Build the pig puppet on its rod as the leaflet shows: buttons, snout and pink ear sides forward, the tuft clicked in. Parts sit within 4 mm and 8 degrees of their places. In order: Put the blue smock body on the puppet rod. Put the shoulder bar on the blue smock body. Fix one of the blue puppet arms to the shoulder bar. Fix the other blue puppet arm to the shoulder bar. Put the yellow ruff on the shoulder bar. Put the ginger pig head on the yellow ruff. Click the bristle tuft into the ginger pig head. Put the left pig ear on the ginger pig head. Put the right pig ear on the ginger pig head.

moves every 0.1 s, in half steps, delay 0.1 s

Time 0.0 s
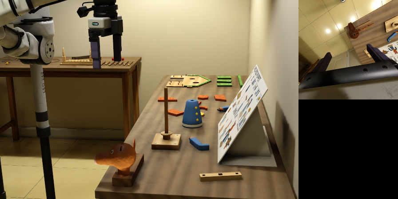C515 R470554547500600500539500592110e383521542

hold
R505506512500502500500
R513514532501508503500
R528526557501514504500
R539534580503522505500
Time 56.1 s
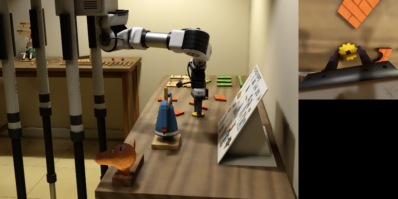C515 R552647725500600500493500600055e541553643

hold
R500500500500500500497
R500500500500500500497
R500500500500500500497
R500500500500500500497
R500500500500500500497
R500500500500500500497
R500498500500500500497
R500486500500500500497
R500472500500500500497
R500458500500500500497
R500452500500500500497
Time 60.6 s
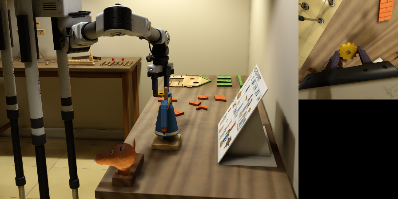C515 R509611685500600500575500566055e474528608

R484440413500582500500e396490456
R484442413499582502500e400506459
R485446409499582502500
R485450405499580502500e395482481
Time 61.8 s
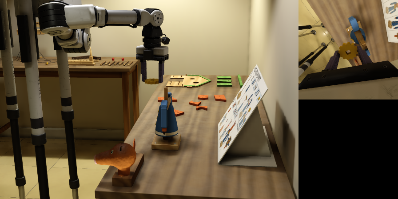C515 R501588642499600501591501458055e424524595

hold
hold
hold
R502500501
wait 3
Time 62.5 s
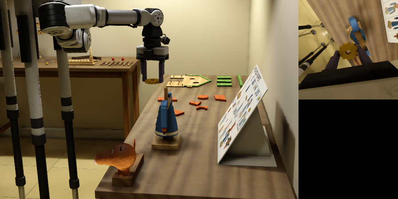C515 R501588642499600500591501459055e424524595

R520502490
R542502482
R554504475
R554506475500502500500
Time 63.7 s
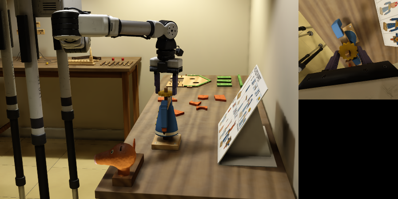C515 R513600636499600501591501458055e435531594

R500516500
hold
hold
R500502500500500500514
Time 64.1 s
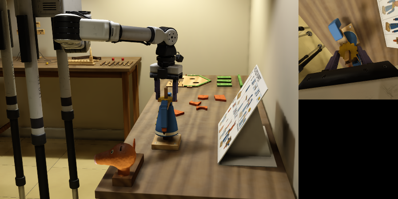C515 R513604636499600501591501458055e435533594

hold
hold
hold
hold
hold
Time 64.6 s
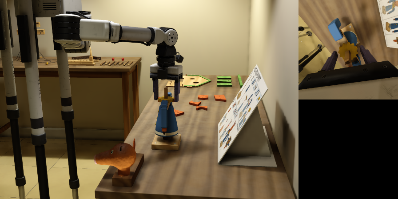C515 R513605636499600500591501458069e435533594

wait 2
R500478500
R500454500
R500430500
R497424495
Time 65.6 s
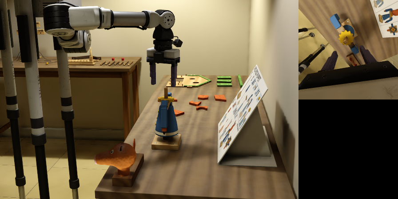C515 R509589628499600500586501448069e428526595

R448540389500558500500
R450540389500562500540
R448540389498566499500
R448540389498566499500
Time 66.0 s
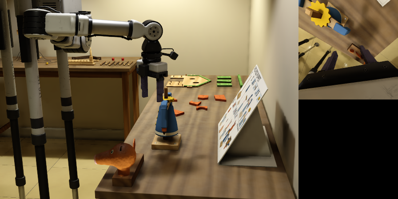C515 R499597606500600501558501418069e412529595

R448540389498566499500
R450540389498566499500
R450540387498562499500
R450540389500556500500
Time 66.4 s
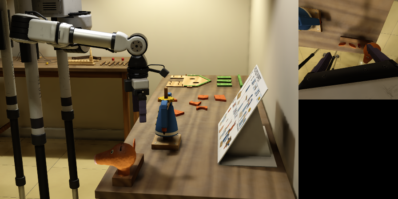C515 R488605583500600500514500401109e401532597

R451538398499544502500
R457532411497532501500
R468524431498520499500
R478518451498514499500
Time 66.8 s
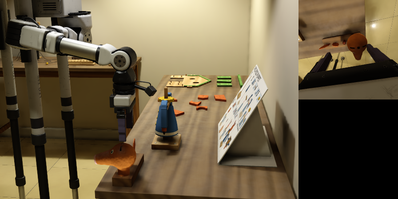C515 R478613563500600500485500401109e397536597

R489508475
hold
R500500500
hold
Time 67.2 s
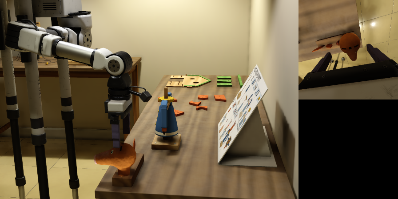C515 R476614559500600500481500402109e397538597

R501502498
R502518492
R504534489500498500497
R503548490
R502552494
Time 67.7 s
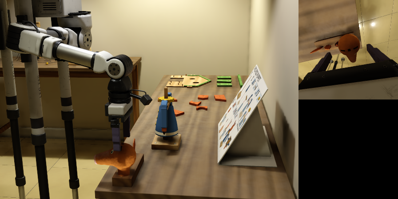C515 R476618557500600500482500402109e398540597

R501548498500500500497
R501540498500500500497
R500524500500500500497
R500510500500500500497
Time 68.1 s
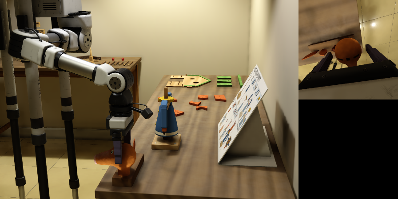C515 R477627557500600500482500402103e399545596

R500500500500500500497
R500498500500500500497
R500500500500500500497
R500500500500500500497
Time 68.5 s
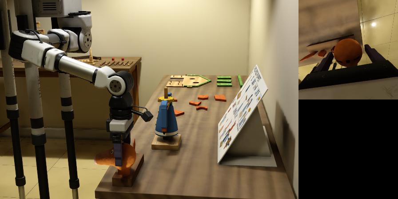C515 R477628557500600500482500402097e399546595

R500500500500500500497
R500500500500500500497
R500500500500500500497
R500500500500500500497
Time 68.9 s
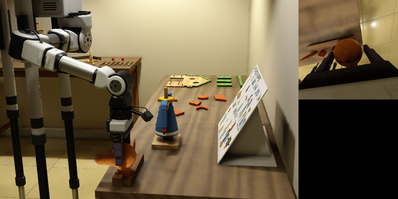C515 R477628557500600500482500402091e399546595

R500500500500500500497
R500500500500500500497
R500500500500500500497
R500500500500500500497
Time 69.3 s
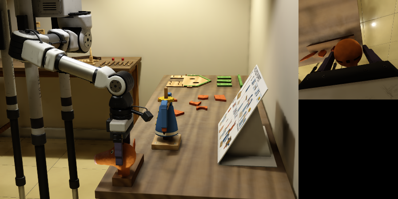C515 R477628557500600500482500402085e399546595

R500500500500500500497
R500500500500500500497
R500500500500500500497
R500500500500500500497
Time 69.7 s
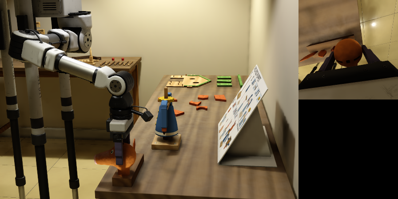C515 R477628557500600500482500402080e399546595

hold
R500500500500500500497
R500500500500500500497
R500500500500500500497
R500500500500500500497
R500500500500500500497
R500500500500500500497
R500500500500500500497
R500498500500500500497
R500484500500500500497
R500468500500500500497
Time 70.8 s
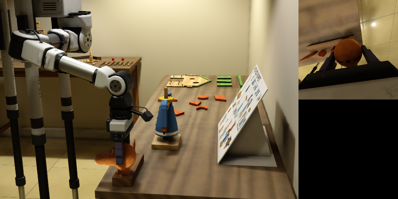C515 R477628557500600500482500402078e399546595

R500452500500500500497
R501444504500500500497
R508434528500500500497
R516430556500500500500
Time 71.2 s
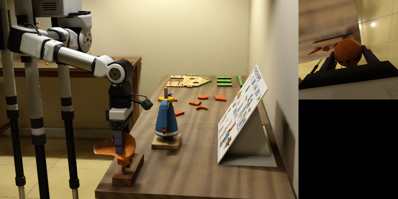C515 R477618557500600500482500402078e398541596

R525432586500500500497
R529440606e493462510
R531444617
R533444620502498501500
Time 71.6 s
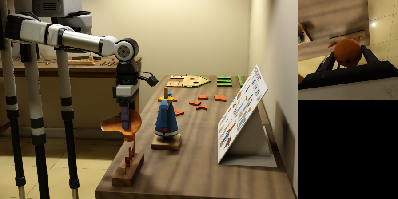C515 R482605575500600499482499402078e396532598

R535444620
R535444620
R535444620e531486495
R533444620499498502500e539496490
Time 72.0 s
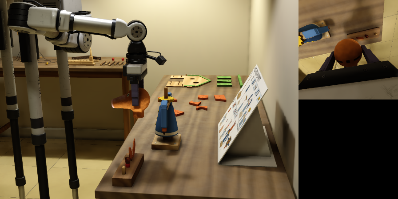C515 R489593599500600500483499402078e399523600

R533444618e549490491
R533446618e561496488
R531448611e564496489
R529454600
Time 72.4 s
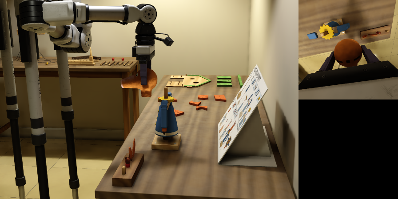C515 R496582623499600499484499401078e409522598

R522464576
R516476556e540496498
R508488528
R503496509502498501497
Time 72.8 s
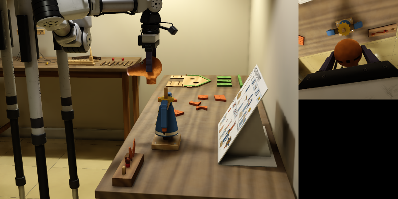C515 R500575638499600499484499401078e420519598

R500498500502498501497
R500500500500500500497
R500500500500500500497
R500500500500500500497
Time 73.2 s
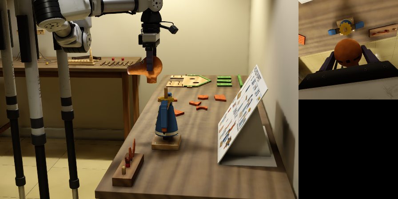C515 R500575638499600499484499401078e421520597

R500500500500500500497
hold
hold
R520502496501500498497
R542502493501500498497
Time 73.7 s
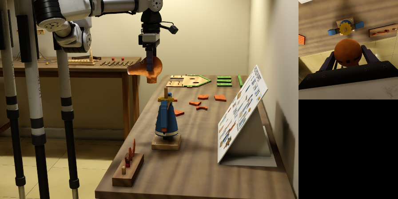C515 R500575638499600500484499401078e421520597

R558504489
R560506490
R542514493
R522520497499500497497
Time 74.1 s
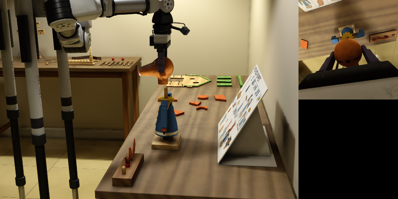C515 R512576636499600500484500401078e430520597

R508526496499500497497
R503528499
R500538500
R501546498500500500497
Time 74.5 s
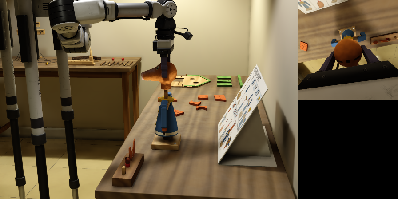C515 R513582636500600500484500401078e432522596

R499540497500500500497
R501528498498500499497
R499516497
R499506497498500499497
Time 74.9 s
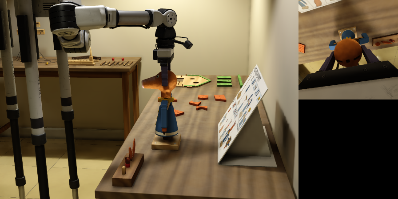C515 R513589636500600500484500401077e433525595

hold
hold
R501500498499500502518
hold
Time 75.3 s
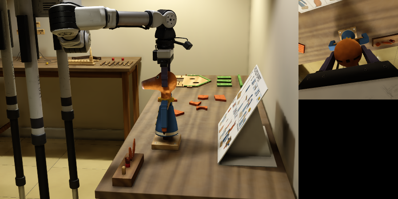C515 R513589636501600500484500401077e432526595

hold
hold
hold
hold
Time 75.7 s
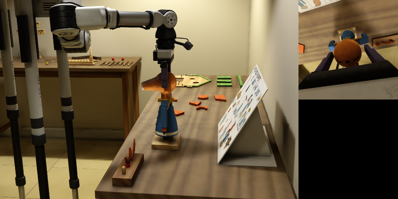C515 R513589635500600500484500401095e433526595

hold
hold
R500478500
R500452500
R500428500
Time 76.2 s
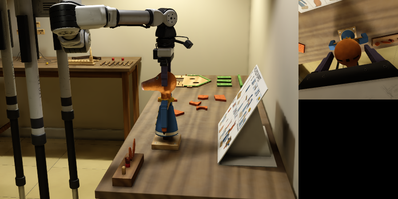C515 R513587635500600500484500401095e433525596

R496420494500502500500
R481432462500520500500
R463456427500542500500
R450494402500562500500
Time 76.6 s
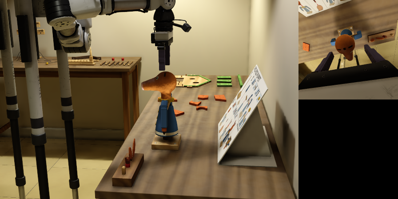C515 R511572631500600500475500403095e429518598

R447528397500574500497
R450562400500578500500
R454582407500576500500e439526499
R457592412500574500500e449536496
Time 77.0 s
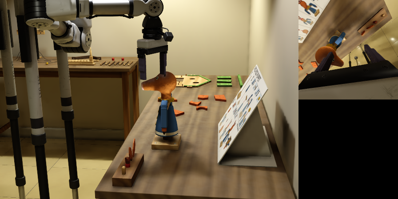C515 R500580611500600500431500428094e413519598

R456594414500572500497
R456594414497570501500
R458594415497568501497
R458592415498566499500
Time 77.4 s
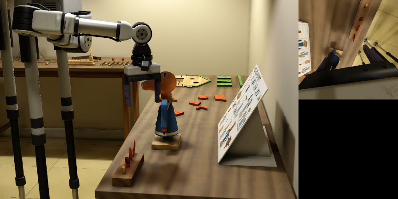C515 R491599593500600500404500470086e403526598

R457592417498560499497
R459584419498548499500
R464576429500534500497
R472560445500522500500
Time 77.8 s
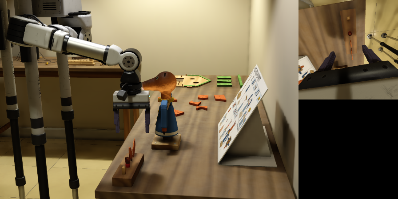C515 R483617577500600500400500509080e398534597

R481542462498514499497
R490520480
R496506492500502500497
R500500500500500500500
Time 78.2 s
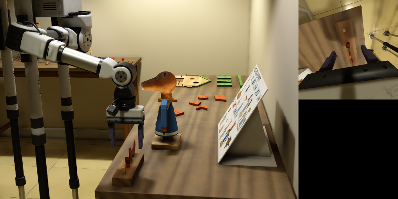C515 R479624570500600500402500518074e397539597

R502500501500500500497
hold
R500498500500500500497
hold
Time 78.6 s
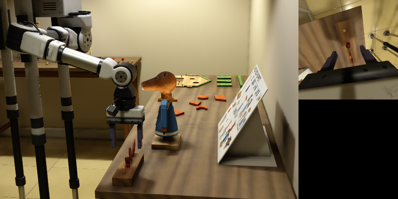C515 R479624570500600500402500518068e397539597

R500500500500500500497
hold
R500500500500500500497
hold
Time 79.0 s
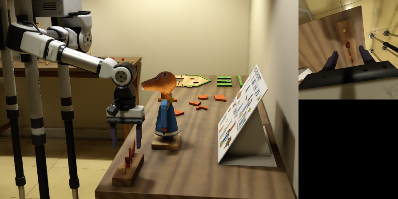C515 R479624570500600500402500518062e397539597

R500500500500500500497
R500500500
R500500500500500500497
hold
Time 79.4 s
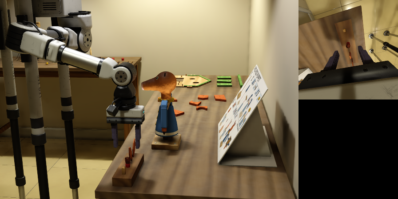C515 R479624570500600500402500518056e397539597

R500500500500500500497
hold
R500500500500500500497
R500508500500500500490
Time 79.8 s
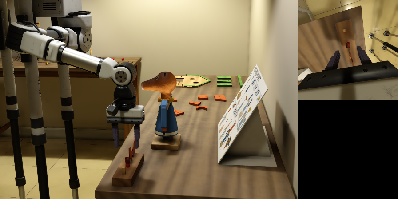C515 R479624570500600500402500518050e397539597

R502526501
R503546503500500500492
R501558503
R500558500500500500494
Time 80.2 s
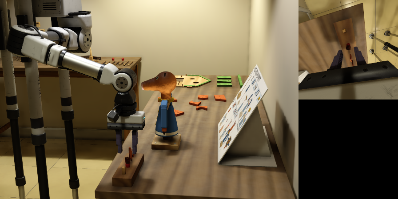C515 R479631570500600500402500518035e398542596

R500552500e506538496
R500540500
hold
R500506500
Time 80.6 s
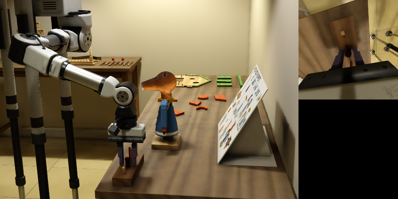C515 R479640570500600500402500518029e399549595

hold
R500500500498500499470
hold
hold
hold
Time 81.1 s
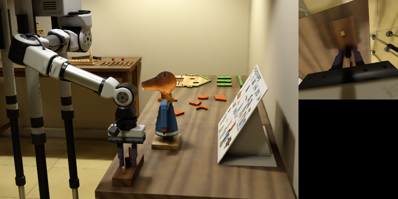C515 R479640571500600500402500518029e399549595

hold
hold
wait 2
R500484500
R500466500
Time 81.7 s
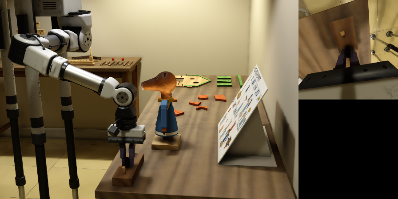C515 R479640571500600500402500518014e399549595

R500450500
R501440503
R506424513
R514410528
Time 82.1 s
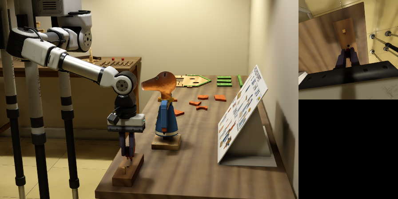C515 R480630571501600499402501518014e398544596

R526406555
R539408580
R548412593502498501500
R549412596
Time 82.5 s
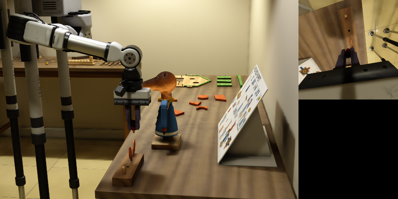C515 R486611583501600499402501518014e398532598

R549412596
R547410595e540474500
R549410596e544490495
R549412596502498501500e553498492
